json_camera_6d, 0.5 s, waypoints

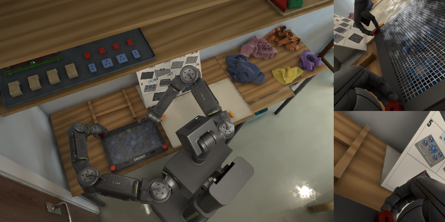R -98 36 1464, -4 48 87, -9 -87 48, 18, tips 12 24 104, 20 55 105, 5 54 105, -9 36 47, -18 35 43. L -382 143 1392, -5 46 88, -83 47 -29, 18, tips 14 -24 104, 20 -54 106, 6 -56 105, -8 -35 48, -18 -35 43. Base. Camera 1362, 4 -47 -88
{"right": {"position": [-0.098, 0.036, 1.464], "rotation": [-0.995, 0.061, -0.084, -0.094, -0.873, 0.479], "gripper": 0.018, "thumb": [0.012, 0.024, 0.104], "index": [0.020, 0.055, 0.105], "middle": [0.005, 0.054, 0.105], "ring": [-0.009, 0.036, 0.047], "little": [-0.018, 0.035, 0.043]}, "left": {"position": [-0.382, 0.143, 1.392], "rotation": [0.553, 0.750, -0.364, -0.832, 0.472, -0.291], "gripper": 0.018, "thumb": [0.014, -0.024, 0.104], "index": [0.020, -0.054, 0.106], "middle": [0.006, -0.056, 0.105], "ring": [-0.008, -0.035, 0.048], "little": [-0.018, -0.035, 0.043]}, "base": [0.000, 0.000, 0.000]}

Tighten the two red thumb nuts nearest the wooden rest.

{"right": {"position": [-0.099, 0.034, 1.462], "rotation": [-0.996, -0.091, 0.004, 0.082, -0.877, 0.474], "gripper": 0.003, "thumb": [0.015, 0.033, 0.102], "index": [0.019, 0.050, 0.104], "middle": [0.005, 0.050, 0.104], "ring": [-0.009, 0.036, 0.047], "little": [-0.018, 0.035, 0.043]}, "left": {"position": [-0.381, 0.141, 1.392], "rotation": [0.424, 0.808, -0.409, -0.905, 0.358, -0.230], "gripper": 0.004, "thumb": [0.011, -0.027, 0.104], "index": [0.020, -0.052, 0.105], "middle": [0.006, -0.053, 0.104], "ring": [-0.009, -0.036, 0.048], "little": [-0.018, -0.034, 0.045]}, "base": [0.000, 0.000, 0.000]}
